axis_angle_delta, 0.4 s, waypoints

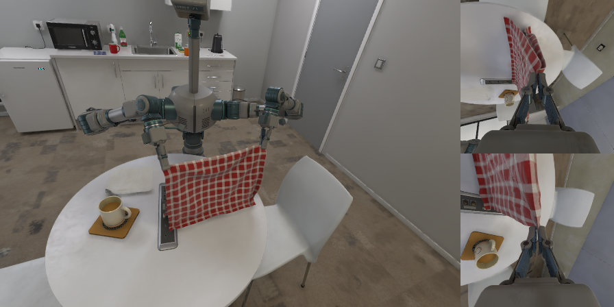R 613 -124 1059, 56 23 -79, 73 32 61, 2. L 487 278 1053, 41 -21 -89, 86 41 31, 2. Base. Camera 1241 -56 1562, -79 20 -57, 18 98 10

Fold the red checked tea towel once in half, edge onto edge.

right position: 3.6 5.8 2.7; rotation: -0.35 -0.52 0.78 17.3; gripper: 0.0
left position: -4.8 1.8 2.9; rotation: -0.50 0.30 0.81 16.2; gripper: 0.0
base: 0.0 0.0 0.0
